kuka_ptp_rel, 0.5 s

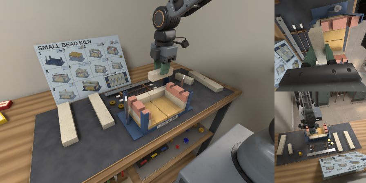R joints -3 13 109 0 58 93, 469 21 185, 0 0 -100, -100 -1 0, 29. Torso joints 518. Base. Camera 109 360 410, 70 -43 -57, -53 -85 -1

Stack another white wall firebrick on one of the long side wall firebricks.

PTP_REL {A1 -0.30, A2 1.43, A3 0.77, A4 0.09, A5 -2.16, A6 0.85}
GRIP(14.9)
